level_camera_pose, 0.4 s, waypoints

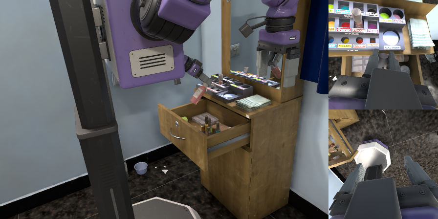R 276 240 677, 0 100 0, 33 0 -95, 94. L 166 406 1169, 71 69 16, 28 -6 -96, 24. Base. Camera 1159, -4 41 91, 100 9 0
R569560419500600500533500405094 L541602542571569516528494404024 B500500500

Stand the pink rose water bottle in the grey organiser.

L570582542595525516518497402000
